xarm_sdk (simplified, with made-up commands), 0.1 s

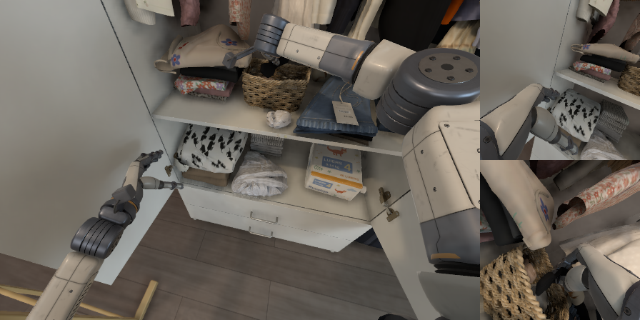R 707 -157 997, 45 -42 -79, 89 12 44, 0, tips 8 41 124, 23 50 125, 8 56 128, -10 43 56, -22 42 51. L 454 165 818, 58 -61 -53, -80 -53 -27, 96, tips 15 12 123, 21 -106 124, 4 -106 125, -13 -107 122, -28 -104 102. Camera 118 -6 1231, 65 -5 -76, -8 -100 0
right.set_servo_cartesian([706.7, -156.7, 996.9, 150.9, 25.2, 84.1])
right.set_gripper_position(0)
right.move_thumb(8.4, 40.7, 124.3)
right.move_index(23.2, 50.2, 125.2)
right.move_middle(7.6, 56.2, 128.1)
right.move_ring(-9.8, 42.8, 55.6)
right.move_little(-21.8, 41.5, 51.1)
left.set_servo_cartesian([454.0, 165.5, 817.9, -153.4, -53.6, -78.3])
left.set_gripper_position(850)
left.move_thumb(15.0, 12.0, 123.1)
left.move_index(21.1, -105.6, 124.2)
left.move_middle(4.0, -106.2, 125.3)
left.move_ring(-12.6, -106.9, 121.5)
left.move_little(-28.2, -104.4, 102.2)

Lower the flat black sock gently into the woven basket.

right.set_servo_cartesian([715.5, -157.6, 974.9, 151.8, 28.8, 87.8])
right.move_thumb(20.2, 82.7, 100.9)
right.move_index(18.2, 31.0, 115.3)
right.move_middle(4.6, 31.1, 112.5)
right.move_ring(-10.7, 42.5, 55.7)
right.move_little(-21.2, 40.8, 51.5)
